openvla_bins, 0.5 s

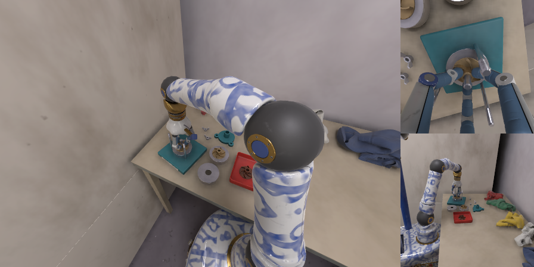R -79 39 619, 0 68 74, -99 12 -11, 18, tips 0 -17 146, 15 9 146, -15 9 146. Base. Camera 553, 0 -68 -73

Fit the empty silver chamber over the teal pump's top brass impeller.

128 102 100 128 129 129 99 128 112 128 142 136 128 114 136 128 128 128 128
